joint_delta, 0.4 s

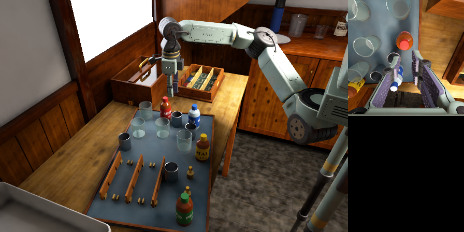R joints 41 117 -80 87 -63 101 29, 737 63 155, 0 -1 -100, 36 -93 0, 24. Torso joints 585. Base. Camera 251 775 665, 45 -67 -59, -83 -55 -1

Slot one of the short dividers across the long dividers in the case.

R405497485480493493745500
